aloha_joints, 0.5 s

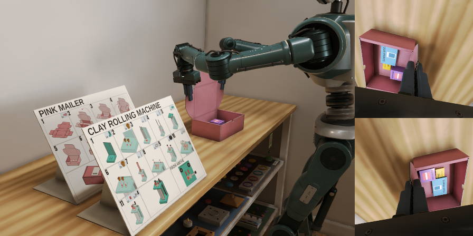R joints 63 34 -60 86 75 -92 -38, 521 -157 179, 1 21 -98, -99 13 2, 2. L joints 74 24 -73 68 83 -88 -56, 558 111 178, -5 -20 -98, 99 -13 -3, 2. Torso joints 468. Base. Camera -145 1510 570, 46 -84 -30, -88 -48 2
[1.289, 0.416, -1.272, 1.184, 1.454, -1.541, -0.978, 0.02, 1.106, 0.601, -1.056, 1.501, 1.310, -1.613, -0.663, 0.02, 0.468, 0.000, 0.000, 0.000]

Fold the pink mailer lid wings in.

[1.260, 0.471, -1.259, 1.322, 1.401, -1.511, -0.626, 0.04, 1.068, 0.626, -1.035, 1.604, 1.250, -1.601, -0.330, 0.04, 0.468, 0.000, 0.000, 0.000]
